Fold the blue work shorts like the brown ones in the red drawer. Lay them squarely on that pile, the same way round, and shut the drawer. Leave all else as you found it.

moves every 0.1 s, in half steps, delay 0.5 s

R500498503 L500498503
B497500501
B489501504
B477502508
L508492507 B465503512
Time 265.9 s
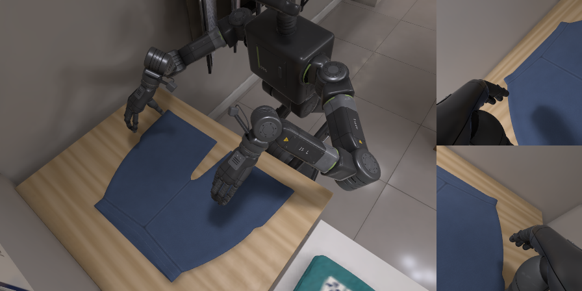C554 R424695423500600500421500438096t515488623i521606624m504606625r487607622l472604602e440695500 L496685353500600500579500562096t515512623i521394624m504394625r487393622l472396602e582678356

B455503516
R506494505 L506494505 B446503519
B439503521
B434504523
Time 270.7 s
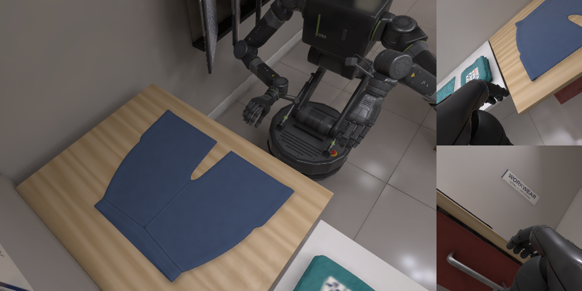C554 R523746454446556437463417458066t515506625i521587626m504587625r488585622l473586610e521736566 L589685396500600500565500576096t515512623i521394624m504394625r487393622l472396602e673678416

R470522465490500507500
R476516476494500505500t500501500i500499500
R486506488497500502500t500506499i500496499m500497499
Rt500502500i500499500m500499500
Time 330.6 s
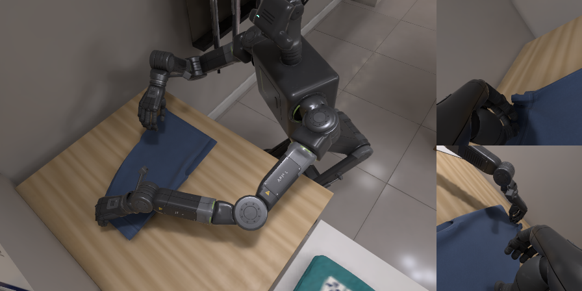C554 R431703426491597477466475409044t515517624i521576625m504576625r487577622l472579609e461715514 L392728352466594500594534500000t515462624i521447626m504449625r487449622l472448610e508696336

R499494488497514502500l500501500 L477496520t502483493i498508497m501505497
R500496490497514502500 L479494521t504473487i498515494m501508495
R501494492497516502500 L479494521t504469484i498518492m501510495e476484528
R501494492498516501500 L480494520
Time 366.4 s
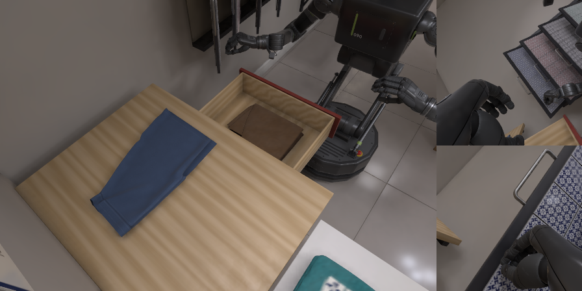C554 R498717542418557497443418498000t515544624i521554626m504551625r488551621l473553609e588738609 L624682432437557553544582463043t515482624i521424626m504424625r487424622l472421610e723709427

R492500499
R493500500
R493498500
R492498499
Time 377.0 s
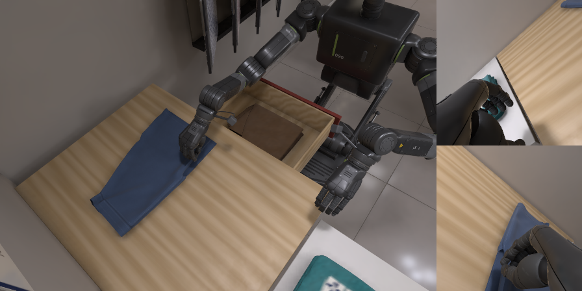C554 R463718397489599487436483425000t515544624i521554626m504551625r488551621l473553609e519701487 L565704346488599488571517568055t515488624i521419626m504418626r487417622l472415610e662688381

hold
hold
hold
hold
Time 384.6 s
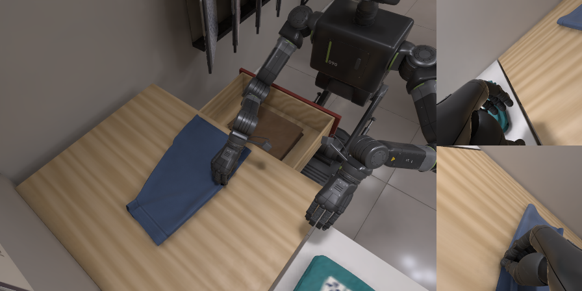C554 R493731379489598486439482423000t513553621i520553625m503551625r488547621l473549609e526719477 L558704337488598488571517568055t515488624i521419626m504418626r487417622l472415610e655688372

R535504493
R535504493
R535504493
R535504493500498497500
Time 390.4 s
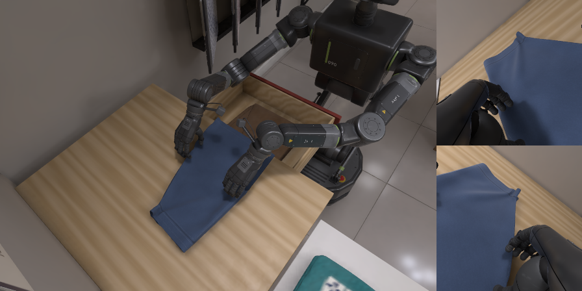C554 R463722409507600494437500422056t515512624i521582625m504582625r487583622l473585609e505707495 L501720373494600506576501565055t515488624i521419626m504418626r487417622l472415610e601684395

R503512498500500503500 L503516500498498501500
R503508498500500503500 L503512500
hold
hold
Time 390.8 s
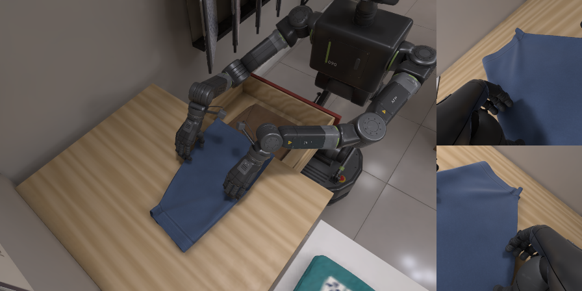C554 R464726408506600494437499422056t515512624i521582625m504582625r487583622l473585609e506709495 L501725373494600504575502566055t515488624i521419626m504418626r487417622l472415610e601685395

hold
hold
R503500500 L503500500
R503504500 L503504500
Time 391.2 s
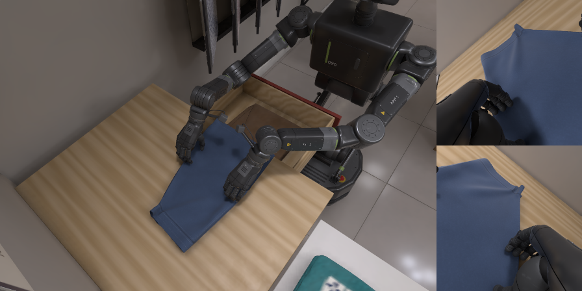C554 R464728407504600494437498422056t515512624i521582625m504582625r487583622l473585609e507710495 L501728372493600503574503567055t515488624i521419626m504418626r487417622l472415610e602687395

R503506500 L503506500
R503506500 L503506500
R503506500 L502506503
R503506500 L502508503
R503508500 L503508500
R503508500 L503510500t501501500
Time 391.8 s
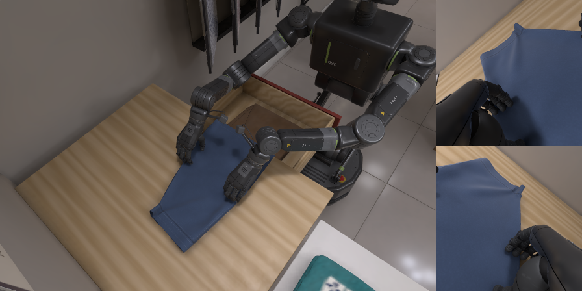C554 R464729407504600494437498422056t515512624i521582625m504582625r487583622l473585609e507711496 L501729372493600503574503567055t515488624i521419626m504418626r487417622l472415610e602687395

Rm500501501
Lr501500500
R503508500
Lt502501500
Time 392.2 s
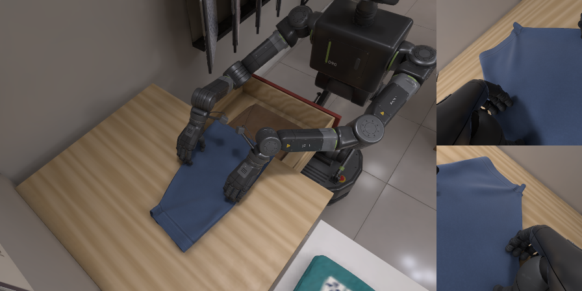C554 R464730407504600494437498422055t515512624i521582625m504582625r487583622l473585609e507711496 L501730373493600503574503567055t514488624i521418626m504418625r487417622l472415610e601688395

hold
hold
Rt501499501 L503506500t502502501
Rm501502501 Li499499500
hold
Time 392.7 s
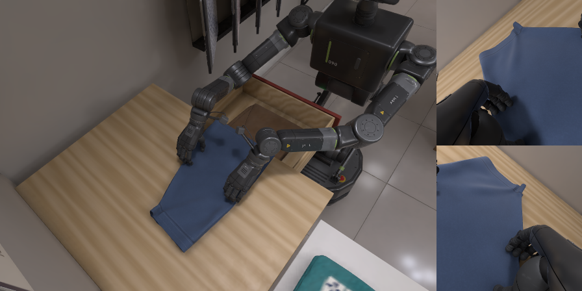C554 R464730407504600494437498422055t515512625i521582625m504582626r487583622l473585609e507711496 L501730372493600503574503567055t515488625i521418626m504418625r488417621l472415610e601688396

R503508500t501498500 Lr499501500
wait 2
Rt500501500i500499500m499500500r500496500l500496500 Lt501499500i500501500m500501500r500504500l501504500
Rt500507500i500496500m499498500r500494500l500493500 Lt501491499i500504499m500503499r500505500l501506500
R503506500t501513498i499493499m500496499r500494500 Lt501484498i500508499m500504499
Rt501515498i499492499m500495499r500496500 Lt501483497i500509499m500506499r500504500l500504500
Rt501519497i500490499m500493499r500496500l500497500 Lt501483497i500509499m500507500r500505500l500504500
R503506500t501512498m500493499r500495500l500496500 L503506500t500491499m500506500r500507500l500506500
Ri500494500m500493500r500494500l500494500 Lt500497500i500504500m500505500r500507500l500506500
Rt500502500r500494500l500494500 L504506502t500501501m500505500r500507500l500505500
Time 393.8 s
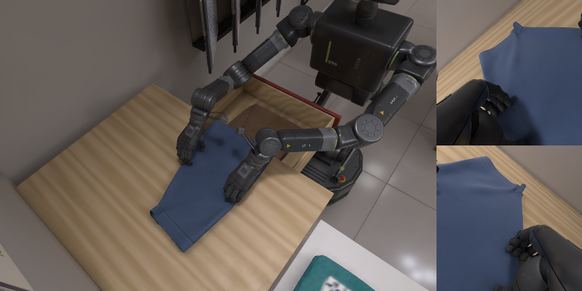C554 R464730407504600494437498422055t515512625i521581625m504582625r487580622l473581609e507711495 L501730372493600503574503567053t515487625i521419625m504419625r487420622l473419610e601688396

R502506503t500498501i500499500l500495500 L504508502t500503501l500504500
Rt499497501r500496500l500496500 Lt499504501r500505500l500503500
Rt499496501m500498500l500497500 Ll500503500
R503508500i500501501m500498501 Lt499504501i500500501
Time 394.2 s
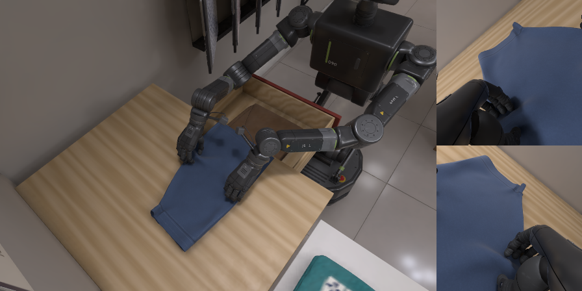C554 R464730407504600494437498422028t516529622i521570624m504575624r487573622l473575609e507711496 L500730372493600503574503567028t516470622i520429624m504425624r487426622l473426610e601688396

Rt499496502l500500501 Lt500504501l500501500
Rt499494502i500502501m500500501r500502500l500503500 L506510501t500505501i500498500m500500501r500498500l500497500
R502508503m500500501r500505500l500505500 Lt499505501i501499500m500501501r500496500l500495500
Rt499494501r500504500 Lt499506502
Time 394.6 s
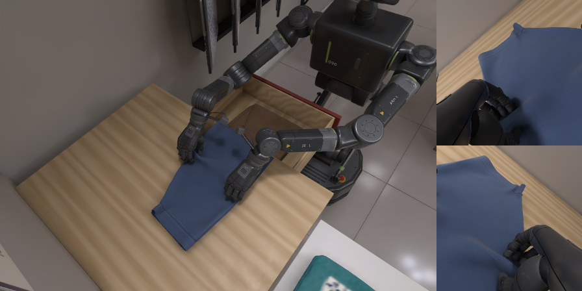C554 R464730407504600493437497422026t516529622i521569625m504572624r487568622l473569609e507712496 L500730372493600503574504567027t516471623i520430625m504428625r487431622l473431610e601688396

Rt500498501i500499500r500498500l500499500 L503510500t499504501m500501500r500501500l500500499
Rt500504500i500497500m500499500r500494500l500495500 Lt500496500i500503500r500504500l500504499
Rt500508499i500495499m500498500 Lt501489498i499506499m500504499
Ri500495499m500497499l500496500 L506508501t501486496i499508498m500504499
Rt501511497i500493498m500495499r500497500l500497500 Lt502480493i500511497m500507498r500503500l500502500
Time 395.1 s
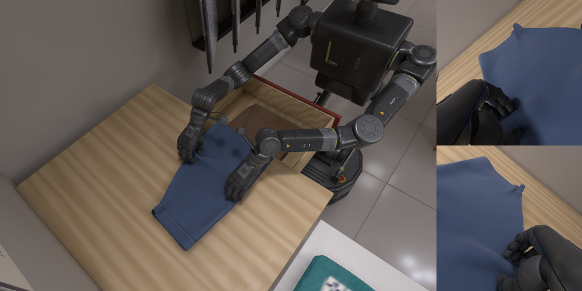C554 R464730407503600493437497422029t515527624i521569625m504571625r487570622l473572609e507711496 L500730373493600503574504567029t515473623i521429625m504428625r487430622l473428610e601688396

Rt501510497i500494499 Lt501484495m500506499l500502500
Rt501515495i500491498m500495499 L503508500t501483494i500510498m500506499
R504506502t501515495i500492498m500495499r500499500l500499500 Li499509498m500505500r500502500l500502500
Rt501518493i499489497m500494499r500498500l500498500 Lt501487495i499511497m500506499r500503500l500503500
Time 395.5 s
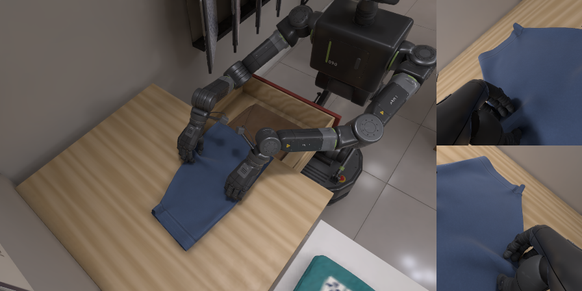C554 R464730407504600493437497422024t516530624i521566625m504571625r487566622l473568609e507711496 L500730373493600503574503567023t516469623i521433625m504430625r487433622l473431609e601688396

Rt502518493i499488496m500494499 Lt501487495m500506499r500503500l500504500
R501506502t502517493m500494499r500498500l500498500 L504508499t501485494i500512497m500506499r500504500
R501508502t502517493i499487496m500494499r500497500l500497500 L504510499i500513496m500506498l500503500
Rt502517492i499486495 Lt501485493m501507498r500504500
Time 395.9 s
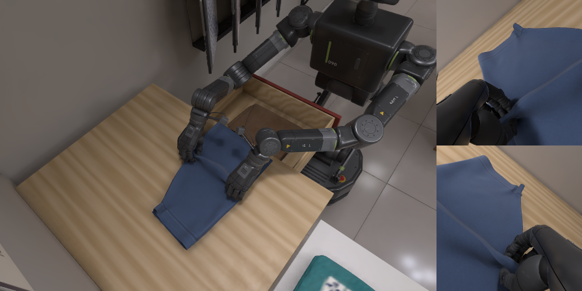C554 R464730407504600494437497422012t516537622i521562624m504567624r487563622l473565609e507712496 L500730373493600503574504567006t517457620i521438624m504435624r487435622l473433609e601688396

Rt502518492m500494498l500498500 L506510501t501484492i499514495l500503500
Ri500485495m500494498r500498499l500498500
Lm500507498
Rt502519491
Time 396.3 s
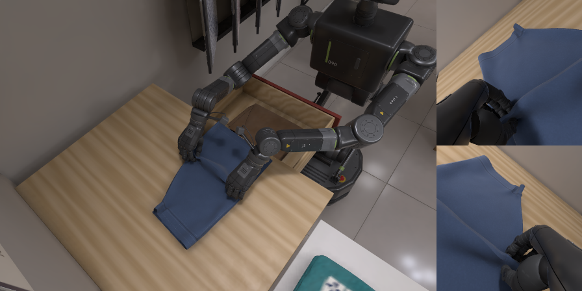C554 R464730407504600493437497422005t516542621i521561624m504563624r487561622l473563609e507712496 L500730373493600502574504567003t517456620i521438624m504437624r487438622l472437609e601688396

Rm501494498r501498500 Lr500503499
hold
L506508501t501483492i500515495
Rm500494498l499499500
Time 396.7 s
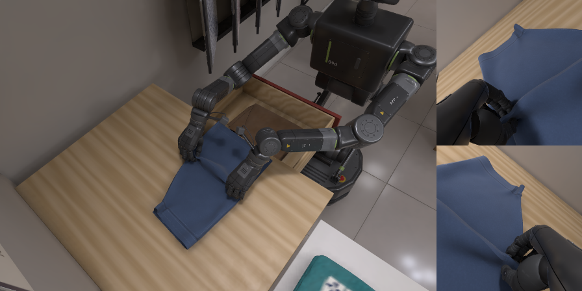C554 R464730407504600493437497422004t516542621i521560625m504562624r487558622l473560609e507712496 L500730373492600502574504567002t517456620i520438624m504438624r487440622l472441609e601688396

Rt502520491i499485494
L504510499m500507498
hold
Ll500501500
Rm500493498 L506510501i500515495r500503500
Lm501507497
Rr500498500
Lt501482492
R501504502i499484495 L506506501500498497500
R501500502 L506502501e498490501
R502494503l500499500 L504496502i499516494m500508497e500486497
R502486503500500500500t502522490i499484494m500493498r500498499 L506488501500500500500t501482491e502484493
R502478503497502502500l500498500 L506478501497500502500r501503499l500501500
R503468500495502504500i498483493r500498499 L504468499
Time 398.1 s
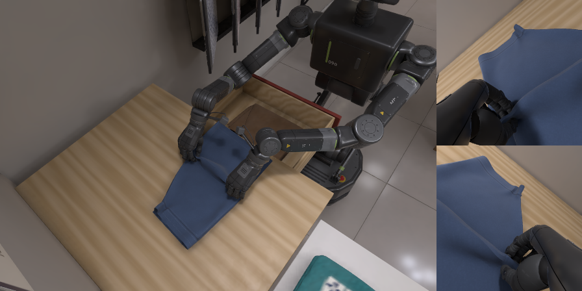C554 R464730407503600493437497422004t516542622i521560625m504561624r488558622l472559609e507712496 L500730373492600502574504567002t517456621i521439625m504439625r487441623l472441609e601688396

R504464502496500505500m501493497r500498500 L504464502495498504500
R504462502496500505500 L504462502496498505500
R504462502495500504500r500498500 L504462502495500504500
R503464500497500502500m500493497 L503464500497500502500
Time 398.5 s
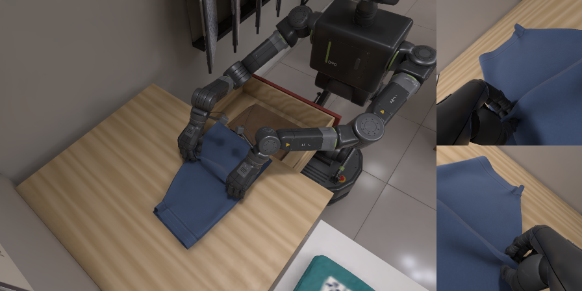C554 R464729407504600494437497422003t516542622i522560626m504561625r488557622l472558609e507711496 L500729373493600502574504567001t517456621i520438625m504440624r487442622l472442609e602685394

R503464500497500502500 L503468500497500502500
R503470500497500502500 L503472500498500504500t501482491
R503478500497500502500i500482493 L503478500497500502500
R503484500 L503484500
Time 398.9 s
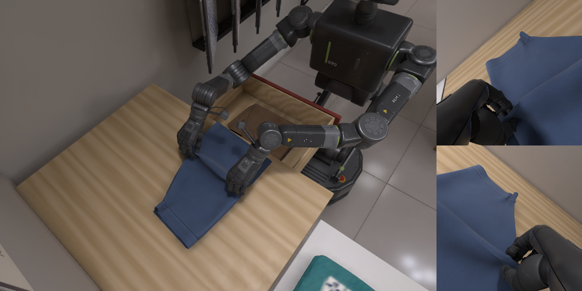C554 R464722407500600491437493423003t516542622i520560626m504560625r487556622l472556609e506710496 L501722373490600499573508568001t517456621i520438625m504441624r488443622l472442609e603683393

L504492502498500501500
hold
L504498499
hold
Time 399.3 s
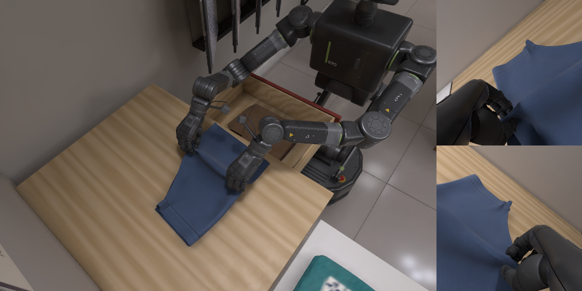C554 R464717407499599488437490423003t516542622i520560626m504560625r487555622l472556609e505708496 L500717373489599497573510567001t517455621i520438625m504441624r488443622l472442609e603681392

hold
R503492500 L503492500
R503486500498500501500 L504486502
R503476500 L504476502498498501500
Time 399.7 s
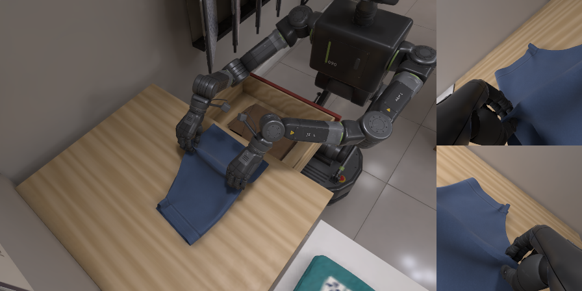C554 R464715407499599488437490423003t516542622i520560626m504560625r487555622l472556609e505708496 L500715373488599496573512567001t517455621i520438625m504441624r488443622l472442609e604681392

R503470500497500502500 L504470502
R503466500 L503466500497500502500
R502470503 L504468502
R502470503500500503500 L503470500500500503500
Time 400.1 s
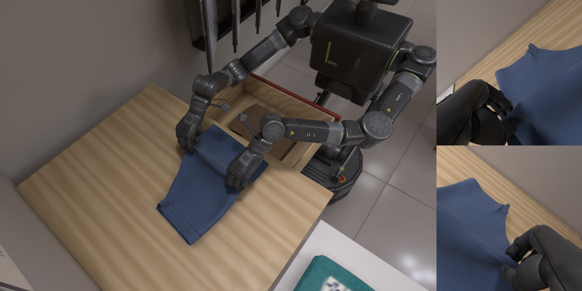C554 R464715407499599488437489423003t516542622i520560626m504560625r487555622l472556609e505708496 L500715372488599496573512567001t517455621i520438625m504441624r488443622l472442609e604681392

R501470502498500504500 L503468500500498503500e498480501
R503468500 L502468503
R504468502497500502500 L504466502497500502500
R504468502 L502470503
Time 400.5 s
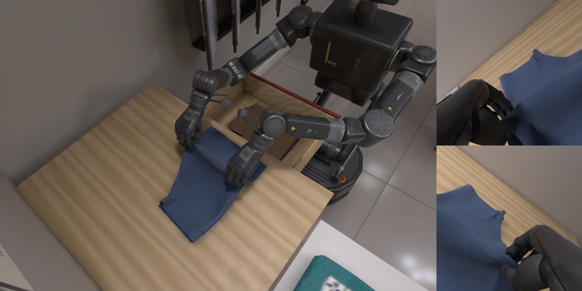C554 R464709407498599486437487423003t516542622i520560626m504560625r487555622l472556609e504705495 L500709373487599494573514567001t517455621i520438625m504441624r488443622l472442609e604678391

R501468502 L503468500
R501468502498500501500 L502468503498500501500
R504468502497500502500 L504466502
R504468502 L505468504497498502500
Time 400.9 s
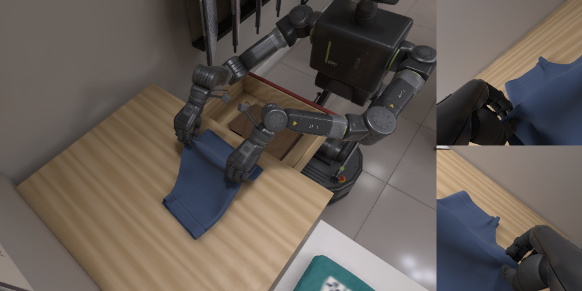C554 R464703407496599485437485423003t516542622i520560626m504560625r487555622l472556609e504703494 L500703373485599493572515567001t517455621i520438625m504441624r488443622l472442609e604674391

R502466503 L504466505
R501468502500498503500 L504468505
R502468503 L502466503500498503500
R502468503497498502500 L502468503
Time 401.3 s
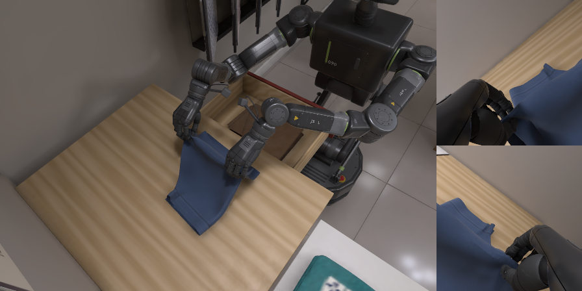C554 R464699407495598483437484424003t516542622i520560626m504560625r487555622l472556609e503701494 L500698373485599492572516567001t517455621i520438625m504441624r488443622l472442609e603672391

R501468504 L504466505497498502500
R501468504498500501500 L503468508
R501466504500500503500 L503468508
R502468503498500504500 L503468508500498503500
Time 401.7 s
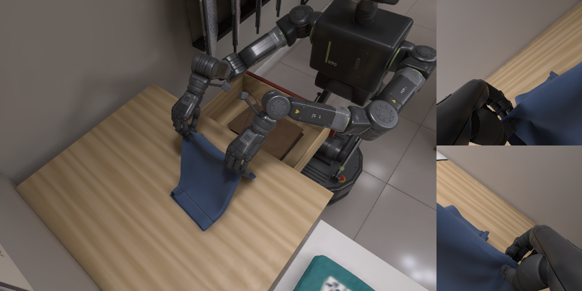C554 R463692408494598482438482423003t516542622i520560626m504560625r487555622l472556609e502698493 L500691374484598491571518568001t517455621i520438625m504441624r488443622l472442609e603669392

R501470504 L505468506
R501468504498498501500 L503470508
R501468504498498501500l500499500 L503470508498500501500
R502470506 L505470509497498502500e498480504
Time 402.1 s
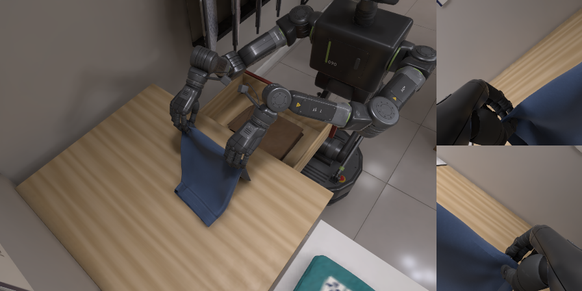C554 R463686408493598481439481423003t516542622i520560626m504560625r487555622l472556609e501695492 L500685375483598490571520568001t517455621i520438625m504441624r488443622l472442609e602666393

R502470509497500502500 L506468511
R504468512498498504500 L509468511498498501500
R505468514t503522490 L509468515498498501500
R508468514498498501500 L511470517
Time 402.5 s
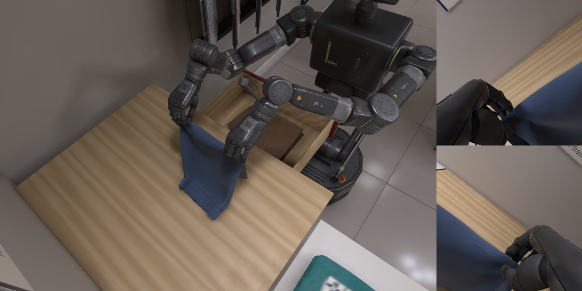C554 R463681409492598480440479423003t516542622i520560626m504560625r487555622l472556609e501692491 L500680376482598489570521569001t517455621i520438625m504441624r488444622l472442609e602663394

R508470514498498501500 L509472518500498503500
R509472515m501492497r500498499 L512474519
R508472517500498503500 L512476519498498501500
R509474518t502522489 L513478520498498501500
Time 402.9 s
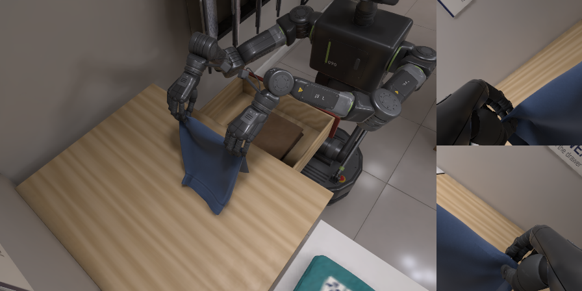C554 R463676411490597479441477423003t516542622i520560626m504560625r487555622l472556609e500690491 L501675378481597487569522569001t517455621i520438625m504441624r488444622l472442609e602660394

R510476520498498501500i500481493 L511480521498498501500
R512480519498498501500 L513482523498498501500
R513482520498498501500i499481493 L514484522
R514486522500498503500t502523489l500499500 L516484523500498503500
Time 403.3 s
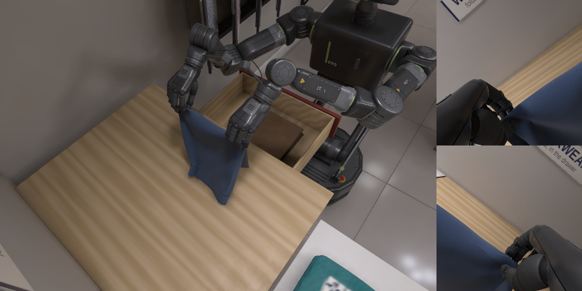C554 R464670414490597478442476422003t516543622i520560626m504560625r487554622l472556609e499687492 L502670382480597486567524570001t517455621i520438625m504441624r488444622l472442609e602658394

R516486523 L517486522
R514488522498498501500 L516488523
R513490520 L516490521500498500500
R511492517 L513492517
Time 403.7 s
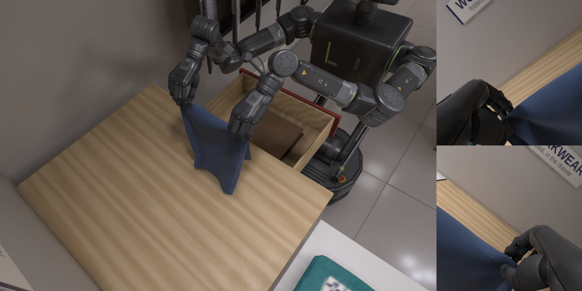C554 R465667418489597477443475422003t517542622i522560626m504560625r487554622l472556609e498687494 L504667386479597485566525571001t517455621i520438625m504441624r488444622l472442609e603656394

R510494513r500499500 L510494513
hold
hold
hold
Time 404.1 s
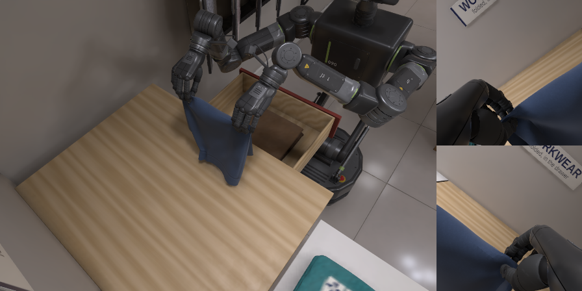C554 R467665422488596476444473421003t517543622i521560626m504560625r487554622l472555609e498688497 L506665390478596485565526571001t517455621i520438625m504441624r488444622l472442609e603656393

hold
hold
hold
hold
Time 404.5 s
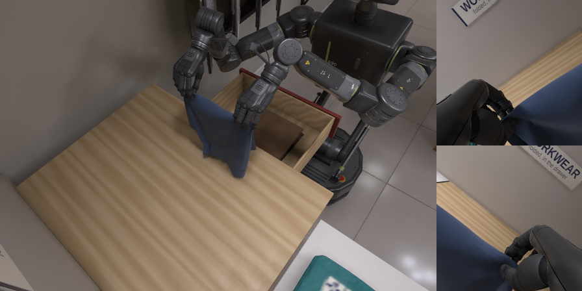C554 R468665423489596476444474421003t517543622i521560626m504560625r487553622l472555609e497688497 L507664392478596485565526572001t517455621i520438625m504441624r488444622l472442609e603656393

hold
hold
hold
hold
